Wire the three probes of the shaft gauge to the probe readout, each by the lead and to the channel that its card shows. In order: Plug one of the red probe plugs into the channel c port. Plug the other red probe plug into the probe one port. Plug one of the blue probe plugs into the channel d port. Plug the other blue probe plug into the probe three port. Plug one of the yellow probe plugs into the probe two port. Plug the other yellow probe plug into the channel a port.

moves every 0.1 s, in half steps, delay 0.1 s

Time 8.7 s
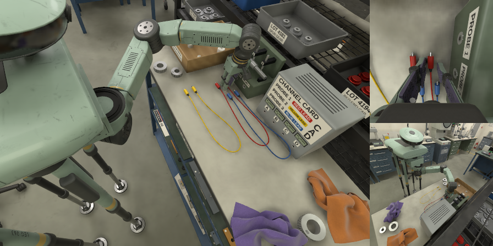C556 R557659411495599511591500542026e473613420

hold
hold
hold
hold
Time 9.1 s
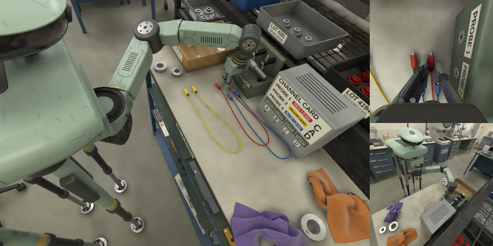C556 R557659410495599511591500542013e473613420

hold
hold
R502496499
R500480494502504499500
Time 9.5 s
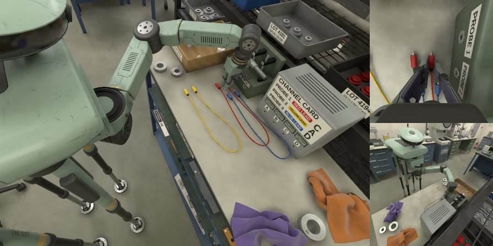C556 R557659410495599511591500542013e473613420

R500458483502508499500
R504438454502522499500
R512428425503540501500
R520438399503556503500
